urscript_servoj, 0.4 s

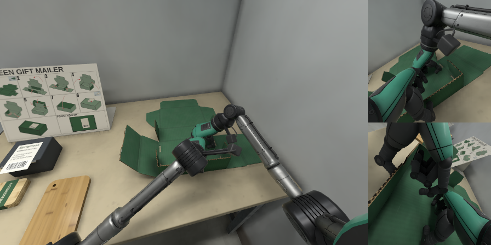R joints 26 23 -15 92 59 -87 -56, 484 -153 1, 1 -1 -100, 26 97 -1, 35, tips 14 11 108, 16 79 109, 6 44 74, -10 40 66, -22 39 60. L joints 29 3 -58 110 -1 -86 58, 391 -135 55, 1 -24 -97, -99 15 -4, 29, tips 9 -17 107, 16 -79 109, 6 -44 74, -10 -40 66, -21 -39 60. Torso joints 293. Base. Head -10 38. Camera 114 -13 504, 73 -14 -67, -17 -98 1
servoj([0.4557, 0.4070, -0.2643, 1.6136, 1.0241, -1.5136, -0.9714]) # right
rq_move(161) # right
set_thumb([0.014, 0.011, 0.108]) # right
set_index([0.016, 0.079, 0.109]) # right
set_middle([0.006, 0.044, 0.074]) # right
set_ring([-0.010, 0.040, 0.066]) # right
set_little([-0.022, 0.039, 0.060]) # right
servoj([0.5043, 0.0610, -1.0145, 1.9217, -0.0208, -1.5050, 1.0119]) # left
rq_move(177) # left
set_thumb([0.009, -0.017, 0.107]) # left
set_index([0.016, -0.079, 0.109]) # left
set_middle([0.006, -0.044, 0.074]) # left
set_ring([-0.010, -0.040, 0.066]) # left
set_little([-0.021, -0.039, 0.060]) # left
set_torso([0.293])
set_base([0.000, 0.000, 0.0000])
set_head([-0.1734, 0.6693])

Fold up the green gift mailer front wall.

servoj([0.4375, 0.4048, -0.2578, 1.5743, 1.0331, -1.4932, -1.0052]) # right
rq_move(144) # right
set_thumb([0.018, 0.005, 0.109]) # right
set_index([0.015, 0.080, 0.110]) # right
servoj([0.5121, 0.0553, -1.0057, 1.9085, -0.0011, -1.5049, 0.9980]) # left
rq_move(178) # left
set_thumb([0.014, -0.016, 0.108]) # left
set_index([0.017, -0.074, 0.108]) # left
set_middle([0.006, -0.044, 0.075]) # left
set_base([0.000, 0.000, -0.0002])
set_head([-0.1745, 0.6686])
